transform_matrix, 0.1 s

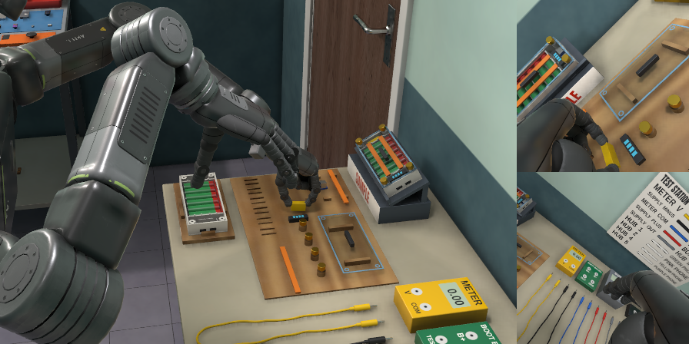R 435 -229 357, 0 0 -100, 100 0 0, 96, tips 15 -12 123, 21 106 124, 4 106 125, -13 107 122, -28 104 102. L 620 177 31, 0 0 -100, -99 16 0, 12, tips 15 -28 124, 16 -68 125, 6 -44 69, -10 -40 62, -21 -39 56. Base. Camera 300 -1028 856, 16 84 -52, 98 -19 0
right matrix: -0.001 1.000 0.000 0.435 1.000 0.001 0.001 -0.229 0.001 0.000 -1.000 0.357; gripper: 0.096; thumb: 0.015 -0.012 0.123; index: 0.021 0.106 0.124; middle: 0.004 0.106 0.125; ring: -0.013 0.107 0.122; little: -0.028 0.104 0.102
left matrix: -0.163 -0.987 0.000 0.620 -0.987 0.163 0.000 0.177 0.000 0.000 -1.000 0.031; gripper: 0.012; thumb: 0.015 -0.028 0.124; index: 0.016 -0.068 0.125; middle: 0.006 -0.044 0.069; ring: -0.010 -0.040 0.062; little: -0.021 -0.039 0.056
base: 0.000 0.000 0.000

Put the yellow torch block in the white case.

right matrix: -0.001 1.000 0.000 0.435 1.000 0.001 0.001 -0.229 0.001 0.000 -1.000 0.358
left matrix: -0.150 -0.989 -0.002 0.603 -0.989 0.150 0.001 0.188 0.000 0.002 -1.000 0.059; gripper: 0.000; thumb: 0.016 -0.042 0.120; index: 0.017 -0.054 0.121; middle: 0.006 -0.044 0.066; ring: -0.010 -0.040 0.059; little: -0.021 -0.040 0.054
